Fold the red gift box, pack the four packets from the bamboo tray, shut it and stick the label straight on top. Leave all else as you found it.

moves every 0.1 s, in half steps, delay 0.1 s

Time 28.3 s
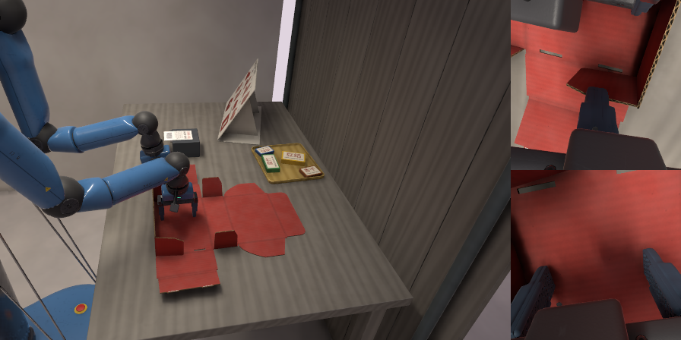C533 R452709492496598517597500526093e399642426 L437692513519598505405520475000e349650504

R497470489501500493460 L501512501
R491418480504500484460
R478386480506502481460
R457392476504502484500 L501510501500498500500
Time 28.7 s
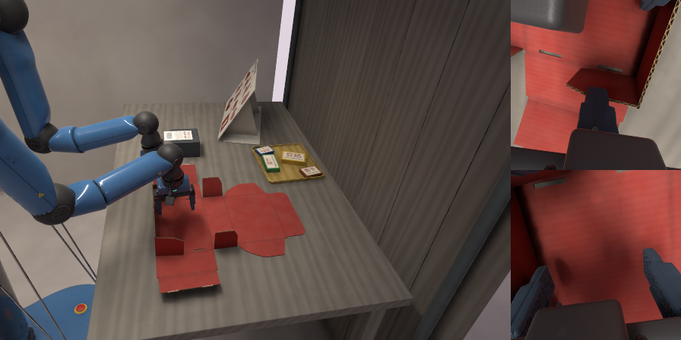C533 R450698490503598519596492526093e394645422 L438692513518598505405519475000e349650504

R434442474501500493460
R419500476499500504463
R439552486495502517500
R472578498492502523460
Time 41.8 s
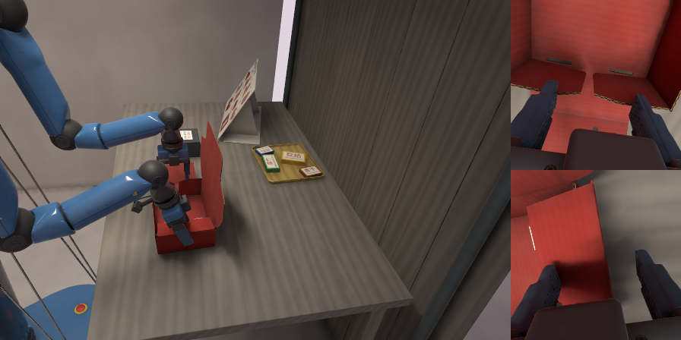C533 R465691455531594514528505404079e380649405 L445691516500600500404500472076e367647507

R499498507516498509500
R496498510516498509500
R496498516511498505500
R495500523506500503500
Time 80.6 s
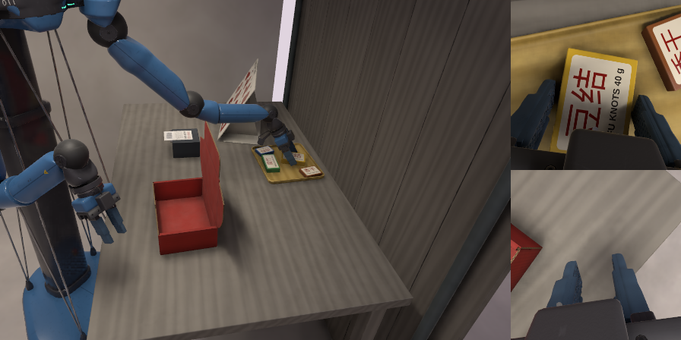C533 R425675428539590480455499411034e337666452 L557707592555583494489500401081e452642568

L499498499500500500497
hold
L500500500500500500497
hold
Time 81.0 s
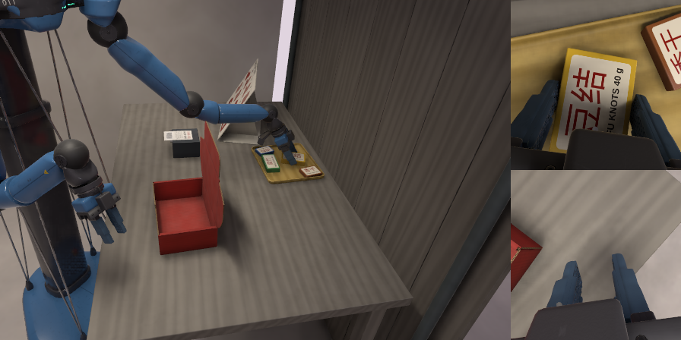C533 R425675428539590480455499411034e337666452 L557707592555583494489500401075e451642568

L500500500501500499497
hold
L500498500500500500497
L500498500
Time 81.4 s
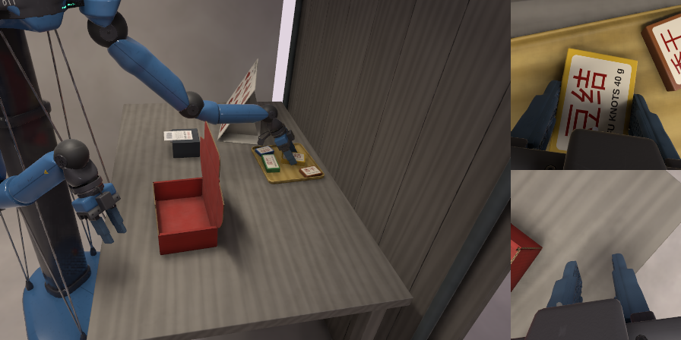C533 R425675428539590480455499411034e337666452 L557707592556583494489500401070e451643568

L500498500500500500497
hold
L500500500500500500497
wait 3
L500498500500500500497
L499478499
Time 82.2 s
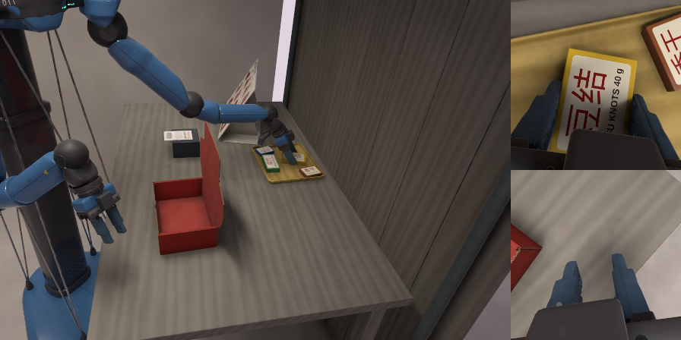C533 R425675428539590480455499411034e337666452 L557707592556583494489500401068e451642568

L497442497500502497500
L492416485501504493500
L479408464503506491500
L470408442503510491500
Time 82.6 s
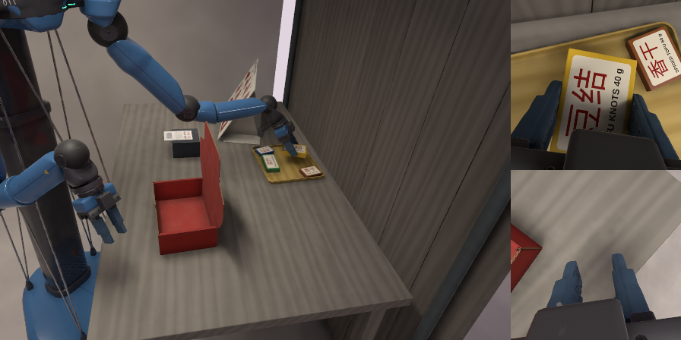C533 R425675428539590480455499411034e337666452 L556694590558581494487501401068e448646567

L469406425502512489500
L470408415504514487500
L467410409502516489500
L467412406502516489500
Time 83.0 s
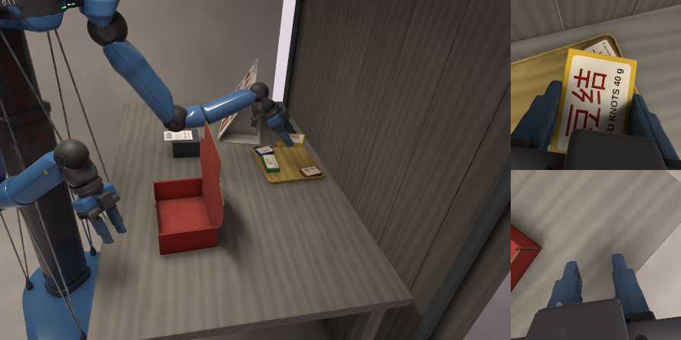C533 R425675428539590480455499411034e337666452 L549673574564576490478506403068e439653560

L466416405502516489500
L464420404503516491500
L463422402503518491500
L458426401500518492500
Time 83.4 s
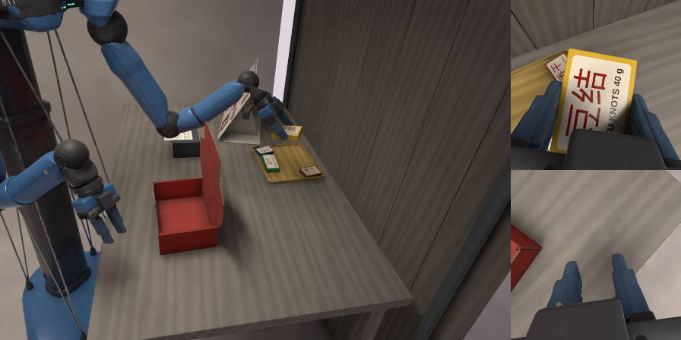C533 R425675428539590480455499411034e337666452 L541655553568571484468510406068e435656553

L454428400500518492500
L450430398500520492500
L446434397500520492500
L443438397498520493500
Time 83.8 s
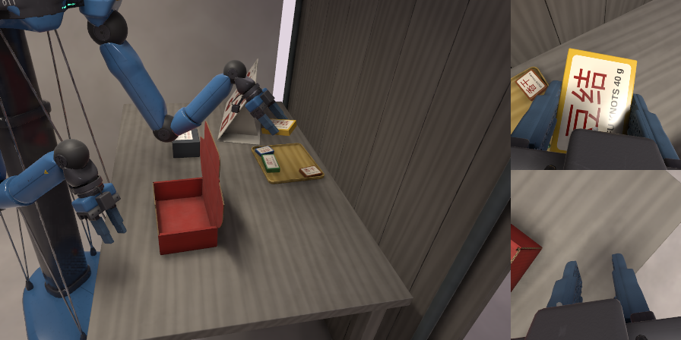C533 R425675428539590480455499411034e337666452 L530640532570567475456513411068e433657547

L437442397498522493500
L434446397498522493500
L429450398497524494500
L424454399498526496500
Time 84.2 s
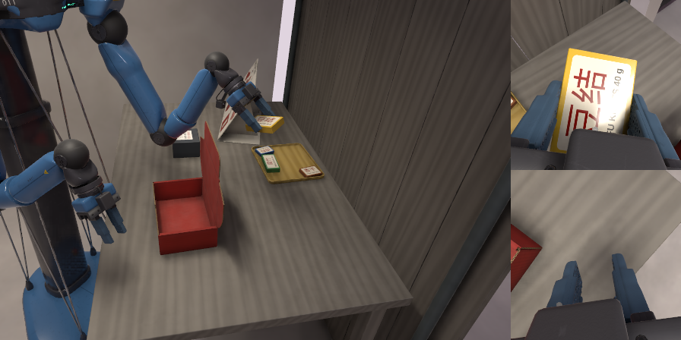C533 R425675428539590480455499411034e337666452 L516627510569563464444515419068e433657540

L420462398498526496500
L417470398497528497500
L412478398499530499500
L409490401500532500500
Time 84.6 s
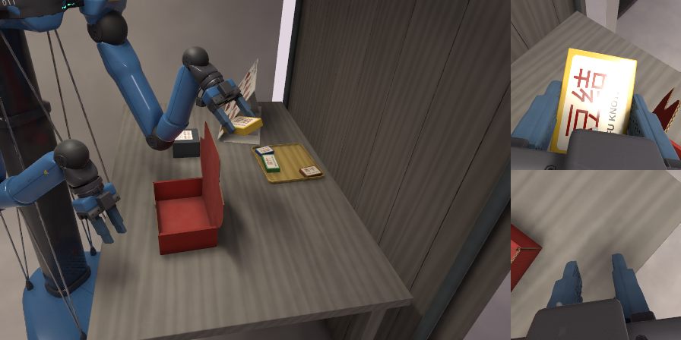C533 R425675428539590480455499411034e337666452 L499620488562560450429516431068e431657532

L408506403502534504500
L411534408504534507500
L421564418510534510500
L436590437513532512500
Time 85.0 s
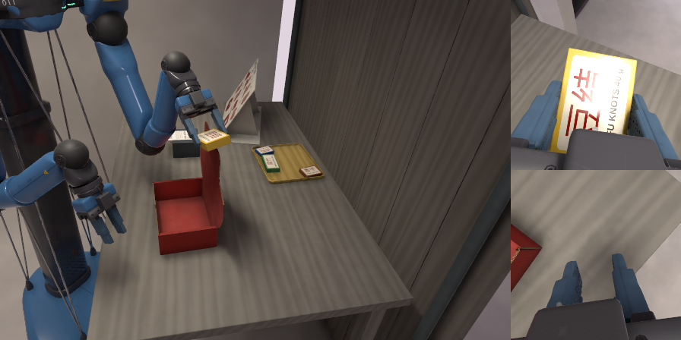C533 R425675428539590480455499411034e337666452 L479624468547564439415515450068e425658525

L452612461515526514500
L467626486513520515500
L476628505512514514500
L479626519512508514500
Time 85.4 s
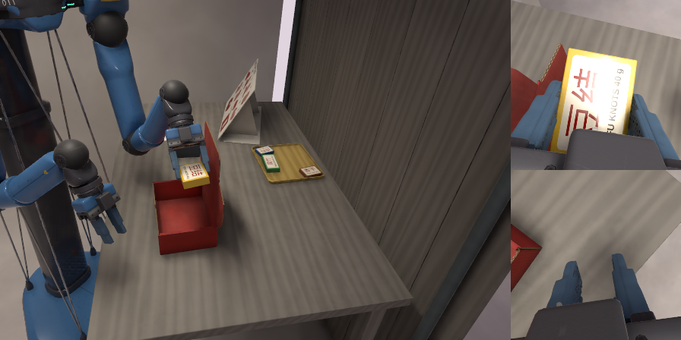C533 R425675428539590480455499411034e337666452 L470645461531573439406511466068e412663531

L480624530510506515500
L479622540509504514500
L477618545509500514500
L480588536507500510500
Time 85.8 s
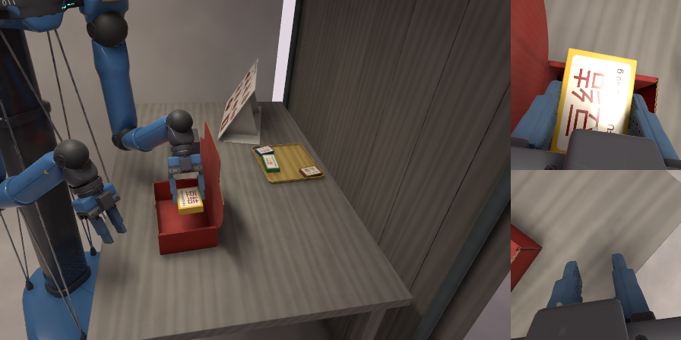C533 R425675428539590480455499411034e337666452 L465676469518581444404502472068e399666542

L489540517
hold
hold
hold
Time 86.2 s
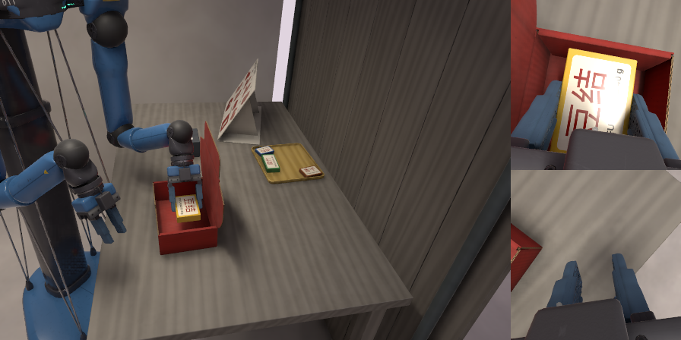C533 R425675428539590480455499411034e337666452 L463685472516583446404500472068e393666547

hold
hold
L500496500
hold
hold
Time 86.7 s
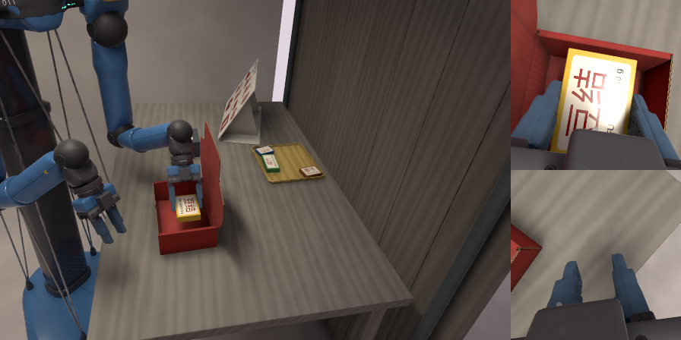C533 R425675428539590480455499411034e337666452 L463684472516583446404500472068e394666547

hold
L499536501
L499572501
L499584501
L500578500
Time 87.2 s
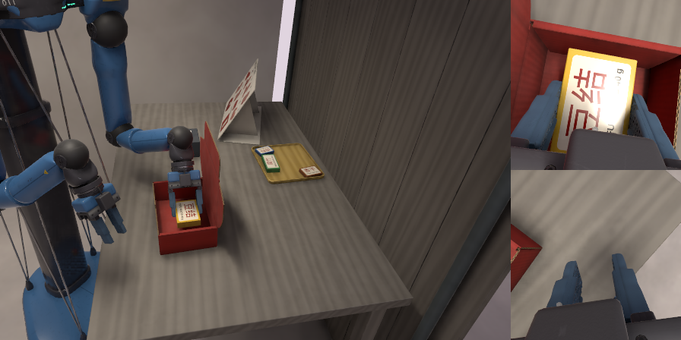C533 R425675428539590480455499411034e337666452 L463692472516583446404500472068e392666548

L500558500
L499538501500498500514
L499518501
L500504500500500500500
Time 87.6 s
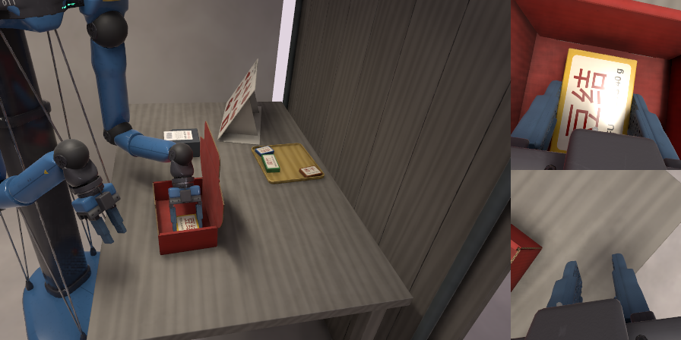C533 R425675428539590480455499411034e337666452 L463705472516583446404500472068e389666550

hold
hold
hold
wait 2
L500446500
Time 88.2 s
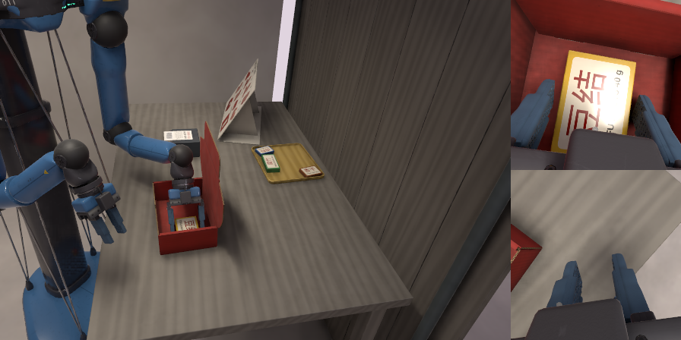C533 R425675428539590480455499411034e337666452 L463706472516583446404500472082e389666550

L500392500500500500493
L503370494494502497500
L505370486489506495500
L508368480484508491500
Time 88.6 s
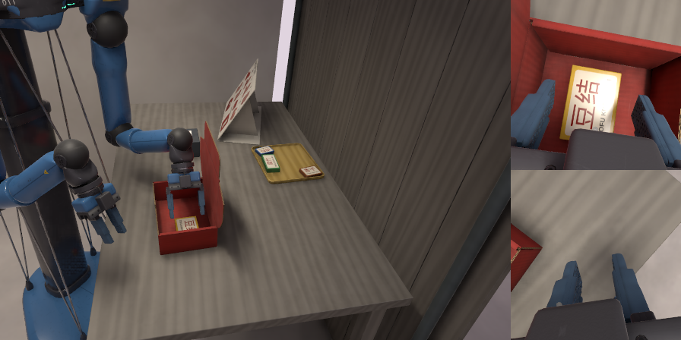C533 R425675428539590480455499411034e337666452 L463691472516582446404500472081e392666548

L511366480480510487500
L511366485478512482500
L511366494478514480500
L514368505481516477500
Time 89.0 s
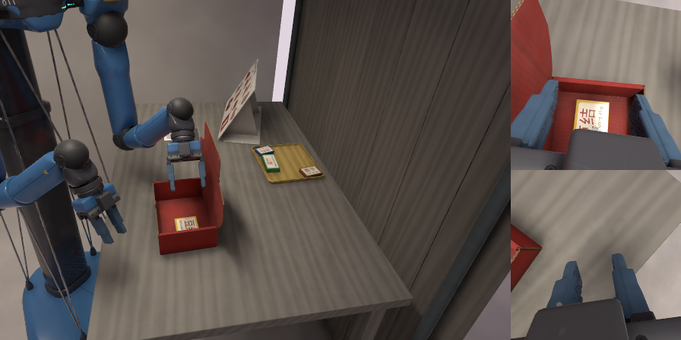C533 R425675428539590480455499411034e337666452 L465662468519573434403505477075e401666542

L523372519484514474500
L542386540491512472500
L563406556496508472500
L583436569503502476500
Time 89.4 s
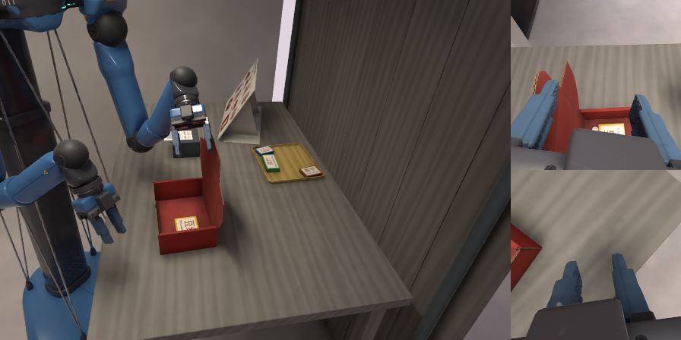C533 R425675428539590480455499411034e337666452 L471631472525559423404524487075e416663536

L596464579509498481500
L600486586511494488500
L601500589511490494500
L596510590511488497500
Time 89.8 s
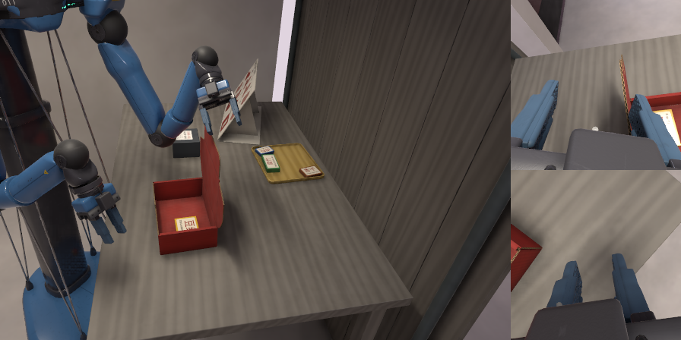C533 R425675428539590480455499411034e337666452 L491621489533558426408538489075e433657539

L592518595511486500500
L587528598510486504500
L581534601510486507500
L576540604510486507500
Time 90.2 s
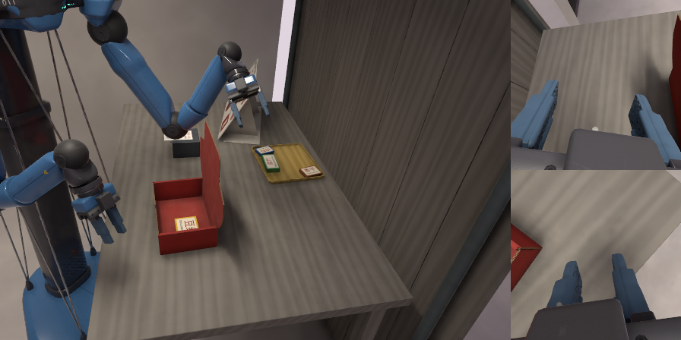C533 R425675428539590480455500411034e337666452 L511625509539564434409539484075e442653547

L569546605512486508500
L560554606510486510500
L554560606510486512500
L546564606509486514500
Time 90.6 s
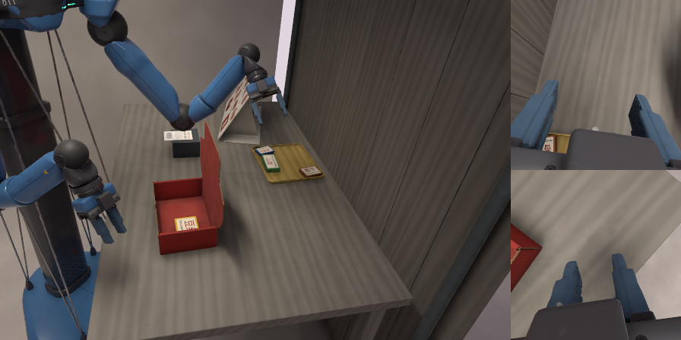C533 R425675428539590480455499411034e337666452 L527635533541571442409535478075e447649556

L537572606510488515500
L528580605512490517500
L519586603512490517500
L509592599513490518500
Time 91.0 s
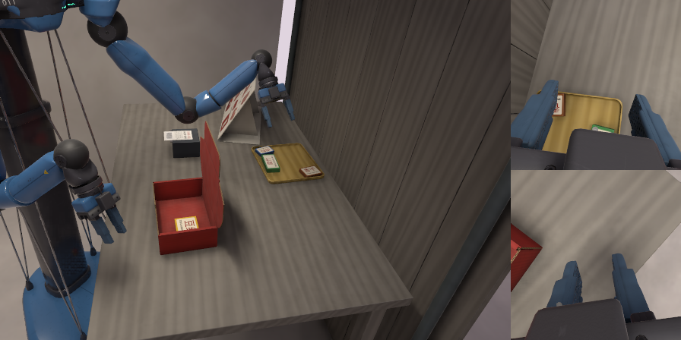C533 R425675428539590480455499411034e337666452 L535650556536579451407526473075e449646564

L500598593515494522500
L489606585518498525500
L478612576519500526500
L467620562525506529500
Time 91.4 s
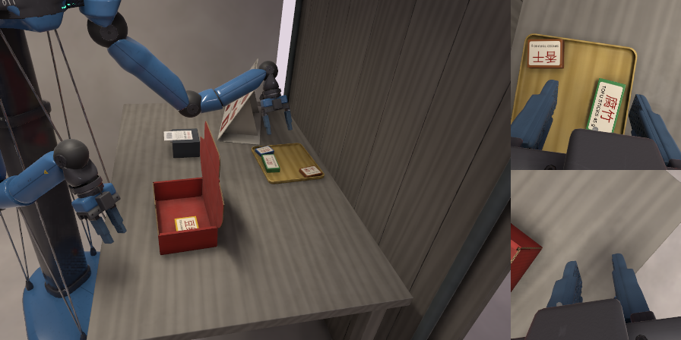C533 R425675428539590480455499411034e337666452 L536670577525588461405514471075e451642570

L465612546528514529500
L475570523518510519500
L490526505
L497504500
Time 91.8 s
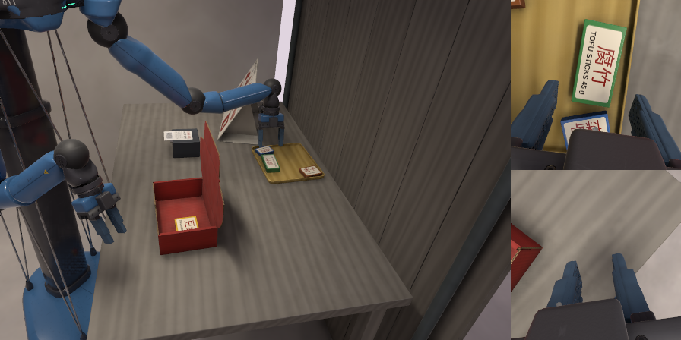C533 R425675428539590480455499411034e337666452 L530691587506596473402501479075e453640572

hold
hold
hold
L501502499
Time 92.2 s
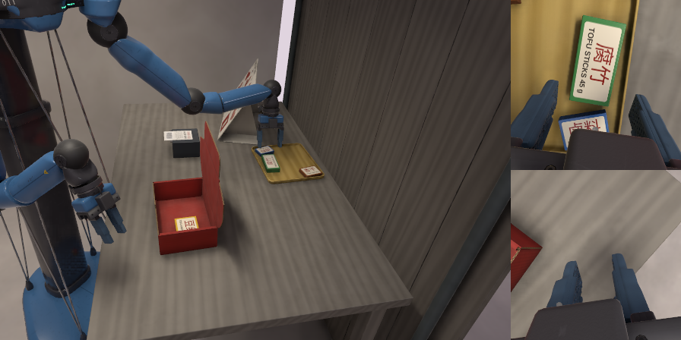C533 R425675428539590480455499411034e337666452 L529692588506596474402500479075e452640571

hold
hold
hold
L511528477500502500500
L521554457
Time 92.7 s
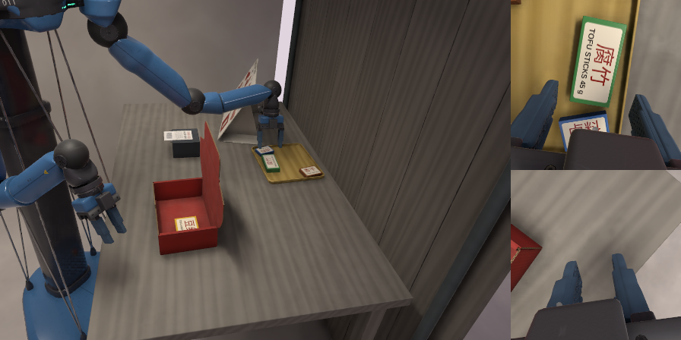C533 R425675428539590480455499411034e337666452 L529692587505597474402500479075e453640571

L519558463
L513546480
L514528494
L517510502
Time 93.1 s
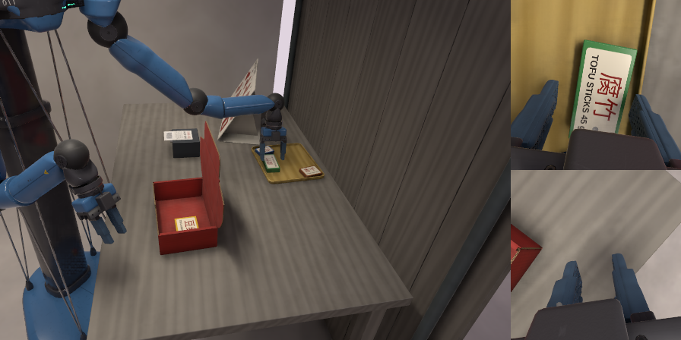C533 R425675428539590480455499411034e337666452 L533704580505597474402499479075e455639568

L513508504
L504518501
L500514500
hold
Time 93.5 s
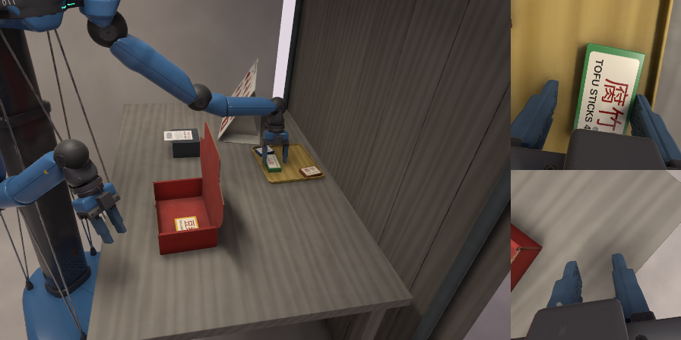C533 R425675428539590480455499411034e337666452 L535707581505596474402500479075e459635569

hold
L500500500500500500497
L500500500
hold
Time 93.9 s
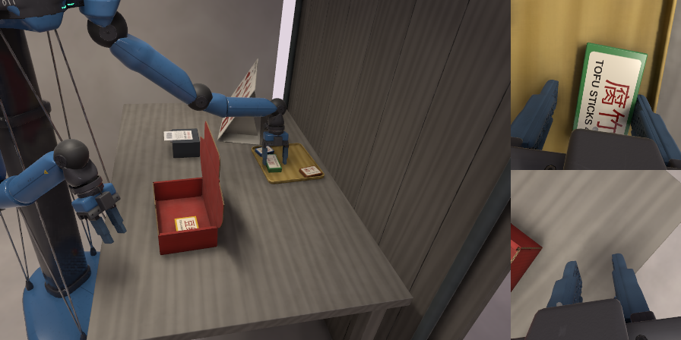C533 R425675428539590480455499411034e337666452 L536708581505597474402500479075e459635569

hold
L500500500500500500497
hold
L500498500500500500497
